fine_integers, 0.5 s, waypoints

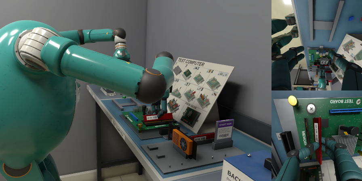R 462 -148 900, 0 10 -100, 1 100 10, 0, tips 0 -2 140, 12 12 148, -12 13 148. L 407 166 1014, 0 -38 -93, 100 0 0, 68, tips 0 43 145, 12 -42 147, -12 -42 147. Base. Camera 45 -966 1223, 35 91 -23, 94 -35 2
46157,-14782,90043,-110,-31360,-1502,0,0,-153,13951,1152,1205,14847,-1152,1254,14780,40714,16599,101384,20107,20039,-3933,6784,0,4323,14531,1152,-4161,14656,-1151,-4180,14653,0,0,0

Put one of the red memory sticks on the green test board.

46171,-14770,91115,-112,-31342,-1554,0,0,2104,12492,1152,-2129,12941,-1152,-1899,13060,40714,16623,101256,20109,20050,-3960,6821,0,4340,14528,1151,-4158,14652,-1152,-4257,14650,-4,-6,0
